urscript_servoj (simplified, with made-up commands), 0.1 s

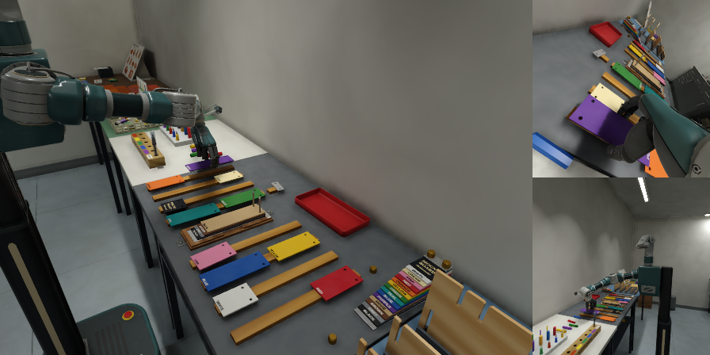R joints 76 -3 -99 63 -113 112 -22, 540 46 57, 0 -2 -100, -2 -100 2, 56, tips 15 10 124, 24 82 125, 7 81 125, -10 40 64, -21 39 58. Torso joints 763. Base. Camera 119 -1028 598, 47 75 -47, 85 -53 0
servoj([1.3275, -0.0549, -1.7264, 1.0929, -1.9703, 1.9521, -0.3873])
rq_move(106)
set_thumb([0.015, 0.010, 0.124])
set_index([0.024, 0.082, 0.125])
set_middle([0.007, 0.081, 0.125])
set_ring([-0.010, 0.040, 0.064])
set_little([-0.021, 0.039, 0.058])
set_torso([0.763])
set_base([0.000, 0.000, 0.0000])

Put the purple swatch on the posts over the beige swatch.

servoj([1.4244, 0.0425, -1.7503, 1.2696, -1.8614, 1.9827, -0.3243])
rq_move(114)
set_thumb([0.015, 0.012, 0.124])
set_index([0.024, 0.081, 0.125])
set_middle([0.007, 0.080, 0.125])
set_ring([-0.010, 0.041, 0.063])
